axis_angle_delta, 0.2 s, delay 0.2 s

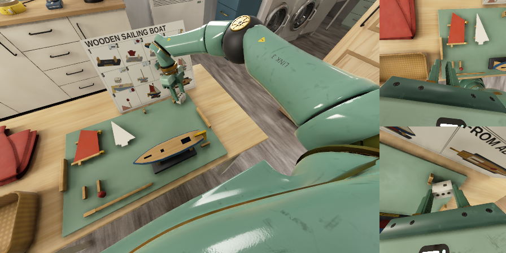R 602 -187 50, -21 -16 -97, 59 -81 0, 47. L 417 336 241, 24 -7 -97, -27 -96 0, 16. Base. Camera 167 -30 488, 48 -24 -84, -44 -90 0

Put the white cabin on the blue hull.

right position: 0.0 0.0 2.5; rotation: 0.75 -0.60 -0.25 0.1; gripper: 3.7
left position: 0.0 0.0 0.0
